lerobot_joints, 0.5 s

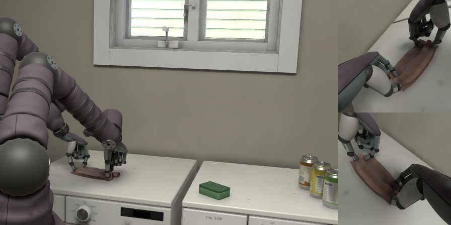R joints -75 73 -44 95 -81 -28 104, 506 338 21, -8 7 -99, 68 74 0, 5, tips 15 28 139, 16 61 140, 7 35 75, -9 33 66, -22 33 59. L joints 36 13 -5 116 50 16 -83, 434 475 21, 1 -10 -99, -99 -13 0, 4, tips 15 -28 139, 15 -59 140, 7 -36 75, -9 -33 66, -22 -32 59. Torso joints 518. Camera -119 -981 467, 56 82 -14, 83 -56 4
{"right_j1.pos": -75.2, "right_j2.pos": 73.4, "right_j3.pos": -44.1, "right_j4.pos": 94.5, "right_j5.pos": -80.7, "right_j6.pos": -28.1, "right_j7.pos": 103.5, "right_grip.pos": 4, "right_thumb_x.pos": 15.1, "right_thumb_y.pos": 28.1, "right_thumb_z.pos": 139.2, "right_index_x.pos": 15.7, "right_index_y.pos": 60.5, "right_index_z.pos": 139.8, "right_middle_x.pos": 6.9, "right_middle_y.pos": 35.4, "right_middle_z.pos": 75.2, "right_ring_x.pos": -8.9, "right_ring_y.pos": 33.3, "right_ring_z.pos": 65.7, "right_little_x.pos": -22.3, "right_little_y.pos": 32.6, "right_little_z.pos": 59.1, "left_j1.pos": 36.4, "left_j2.pos": 12.8, "left_j3.pos": -5.3, "left_j4.pos": 116.2, "left_j5.pos": 50.5, "left_j6.pos": 16.3, "left_j7.pos": -83.1, "left_grip.pos": 4, "left_thumb_x.pos": 15.1, "left_thumb_y.pos": -27.8, "left_thumb_z.pos": 139.4, "left_index_x.pos": 15.3, "left_index_y.pos": -59.1, "left_index_z.pos": 140.2, "left_middle_x.pos": 6.9, "left_middle_y.pos": -35.5, "left_middle_z.pos": 75.3, "left_ring_x.pos": -8.8, "left_ring_y.pos": -33.1, "left_ring_z.pos": 65.6, "left_little_x.pos": -22.4, "left_little_y.pos": -32.4, "left_little_z.pos": 59.0, "t1.pos": 518.0}

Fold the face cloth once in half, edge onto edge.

{"right_j1.pos": -76.1, "right_j2.pos": 70.7, "right_j3.pos": -46.0, "right_j4.pos": 95.1, "right_j5.pos": -86.0, "right_j6.pos": -29.3, "right_j7.pos": 107.9, "right_grip.pos": 4, "right_thumb_x.pos": 15.1, "right_thumb_y.pos": 28.8, "right_thumb_z.pos": 139.6, "right_index_x.pos": 15.7, "right_index_y.pos": 61.1, "right_index_z.pos": 140.3, "right_middle_x.pos": 6.9, "right_middle_y.pos": 35.5, "right_middle_z.pos": 77.6, "right_ring_x.pos": -8.9, "right_ring_y.pos": 32.4, "right_ring_z.pos": 67.1, "right_little_x.pos": -22.3, "right_little_y.pos": 32.1, "right_little_z.pos": 60.1, "left_j1.pos": 31.0, "left_j2.pos": 8.8, "left_j3.pos": -8.9, "left_j4.pos": 117.4, "left_j5.pos": 42.2, "left_j6.pos": 17.3, "left_j7.pos": -73.1, "left_grip.pos": 4, "left_thumb_x.pos": 15.2, "left_thumb_y.pos": -28.0, "left_thumb_z.pos": 139.3, "left_index_x.pos": 15.3, "left_index_y.pos": -59.2, "left_index_z.pos": 140.3, "left_middle_x.pos": 6.9, "left_middle_y.pos": -35.5, "left_middle_z.pos": 77.7, "left_ring_x.pos": -8.8, "left_ring_y.pos": -32.7, "left_ring_z.pos": 67.6, "left_little_x.pos": -22.4, "left_little_y.pos": -32.4, "left_little_z.pos": 60.1, "t1.pos": 517.8}
